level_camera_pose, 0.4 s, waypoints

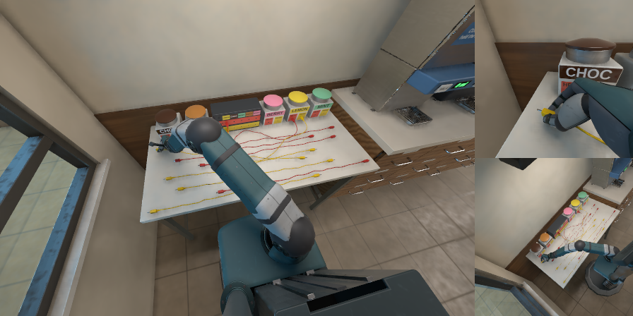R -436 698 552, -66 75 -9, -10 3 99, 1, tips 16 35 124, 16 58 125, 7 44 64. Base. Head -12 55. Camera 733, 0 82 57, 100 0 0
R391675388434575491490503599001t500500500i500500500m500500500 B500500500 E500500

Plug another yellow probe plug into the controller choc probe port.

R410663386430571493507517598000t502516495i503485495m500501498 E501500
